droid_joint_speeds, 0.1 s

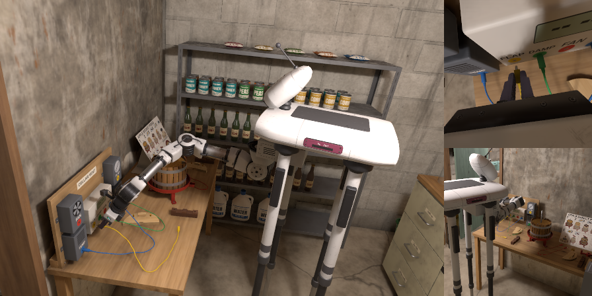R joints -7 100 -112 81 68 -61 -98, 787 444 110, 55 16 -82, 29 -96 1, 11. Torso joints 633. Base. Camera -39 1241 993, 33 -85 -41, -92 -39 9

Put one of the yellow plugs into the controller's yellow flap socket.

[-0.02, -0.03, 0.02, -0.11, 0.03, 0.02, -0.10, 1.00, 0.000, 0.000, 0.000, 0.00]
